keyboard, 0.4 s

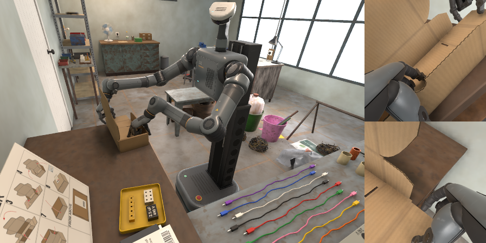R -447 600 1048, 35 94 -4, -74 25 -62, 31, tips 17 14 123, 26 79 125, 6 44 75, -13 40 67. L -220 601 882, -1 100 2, 94 1 33, 71, tips 17 13 122, 29 -106 124, 6 -44 75, -13 -40 67. Base. Camera 614, 2 49 87, 100 -4 0

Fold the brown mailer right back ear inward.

R> d28 w12 e6 x1 index 1 -1 0 L> d7 r1 s9 e5 x2
